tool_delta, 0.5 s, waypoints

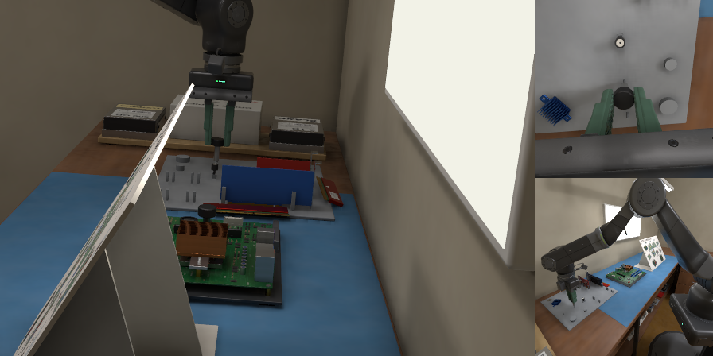R -62 347 1549, 0 100 0, -100 0 -1, 22. Base. Camera 1171, 2 26 97, 100 -7 0

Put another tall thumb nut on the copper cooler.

R582500433500500519487 B500500500
